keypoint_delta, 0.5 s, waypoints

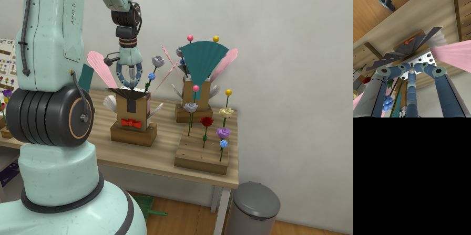R -146 361 908, 3 99 11, -33 -9 94, 10, tips 0 -13 146, 11 6 145, -11 6 146. Base. Camera 570, 3 47 88, 100 -7 0

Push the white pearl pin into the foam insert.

R501507501498499504500500496t499520489i477486483m524486483
